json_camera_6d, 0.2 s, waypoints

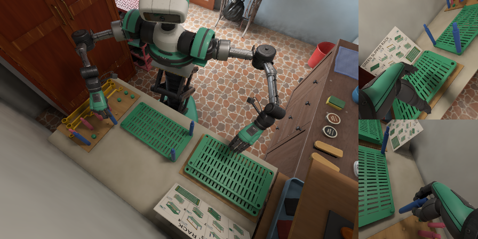R -371 -35 914, -1 47 88, 21 86 -46, 15, tips 15 31 124, 24 61 125, 6 60 125, -10 43 56, -22 42 51. L 294 100 857, -1 46 89, 80 -53 28, 96, tips 15 12 123, 21 -106 124, 4 -106 125, -13 -107 122, -28 -104 102. Base. Camera 1820, 1 -46 -89
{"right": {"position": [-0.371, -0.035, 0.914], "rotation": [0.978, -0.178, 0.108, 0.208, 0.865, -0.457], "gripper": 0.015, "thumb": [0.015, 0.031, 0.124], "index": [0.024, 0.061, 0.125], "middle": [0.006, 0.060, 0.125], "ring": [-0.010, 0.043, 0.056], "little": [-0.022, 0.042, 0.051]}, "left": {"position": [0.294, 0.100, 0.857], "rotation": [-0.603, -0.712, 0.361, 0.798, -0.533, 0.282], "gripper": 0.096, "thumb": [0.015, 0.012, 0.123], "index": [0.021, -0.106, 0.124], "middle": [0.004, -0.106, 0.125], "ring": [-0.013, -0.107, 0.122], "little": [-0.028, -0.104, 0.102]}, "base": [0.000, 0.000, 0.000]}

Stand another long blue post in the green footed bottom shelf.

{"right": {"position": [-0.352, -0.033, 0.933], "rotation": [0.978, -0.182, 0.104, 0.210, 0.865, -0.455], "gripper": 0.000, "thumb": [0.017, 0.052, 0.117], "index": [0.022, 0.051, 0.122], "middle": [0.006, 0.050, 0.121], "ring": [-0.010, 0.043, 0.056], "little": [-0.022, 0.042, 0.050]}, "left": {"position": [0.293, 0.100, 0.857], "rotation": [-0.603, -0.711, 0.362, 0.798, -0.533, 0.282], "gripper": 0.096, "thumb": [0.015, 0.012, 0.123], "index": [0.021, -0.106, 0.124], "middle": [0.004, -0.106, 0.125], "ring": [-0.013, -0.107, 0.122], "little": [-0.028, -0.104, 0.102]}, "base": [0.000, 0.000, 0.000]}
